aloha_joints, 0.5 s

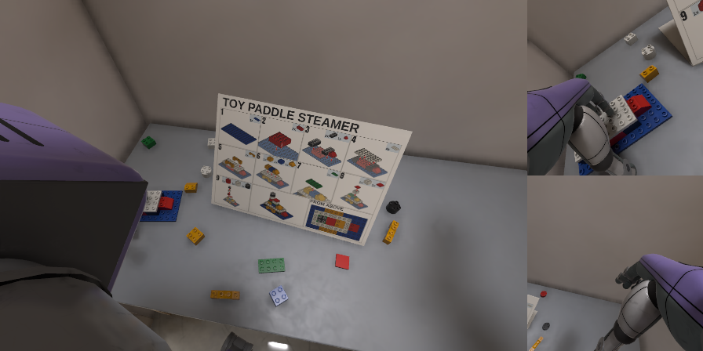R joints 131 44 -62 95 -100 107 -133, 494 -192 599, 0 0 -100, 100 0 0, 96, tips 15 -12 123, 21 106 124, 4 106 125, -13 107 122. L joints -33 25 34 121 30 -46 20, 209 452 51, -2 0 -100, -89 -45 2, 53, tips 15 -1 125, 14 -94 126, 6 -43 73, -10 -40 66. Torso joints 475. Base. Head 30 55. Camera 127 36 614, 50 29 -82, 50 -87 0
[-0.569, 0.440, 0.586, 2.110, 0.516, -0.800, 0.350, 0.55, 0.015, -0.001, 0.125, 0.014, -0.094, 0.126, 0.006, -0.043, 0.073, -0.010, -0.040, 0.066, 2.291, 0.765, -1.079, 1.666, -1.754, 1.873, -2.320, 1.00, 0.015, -0.012, 0.123, 0.021, 0.106, 0.124, 0.004, 0.106, 0.125, -0.013, 0.107, 0.122, 0.475, 0.000, 0.000, 0.000, 0.524, 0.959]

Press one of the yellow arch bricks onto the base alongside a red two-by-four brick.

[-0.581, 0.445, 0.602, 2.133, 0.526, -0.818, 0.356, 0.60, 0.015, 0.003, 0.124, 0.015, -0.096, 0.125, 0.006, -0.044, 0.074, -0.010, -0.040, 0.066, 2.289, 0.766, -1.079, 1.667, -1.754, 1.873, -2.319, 1.00, 0.015, -0.012, 0.123, 0.021, 0.106, 0.124, 0.004, 0.106, 0.125, -0.013, 0.107, 0.122, 0.475, 0.000, 0.000, 0.000, 0.524, 0.959]
